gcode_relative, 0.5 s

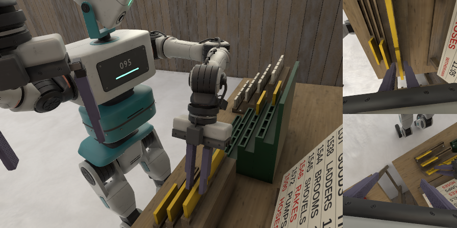R 390 -352 401, 0 0 -100, 52 86 0, 128. L 503 -141 172, 5 -34 -94, 99 14 0, 24. Base. Camera 740 -437 612, -59 62 -52, 77 63 -13

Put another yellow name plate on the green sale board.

T2 G91 G1 X0.1 Y-1.2 Z-6.8 A0.0 B0.0 C0.0 S0.0
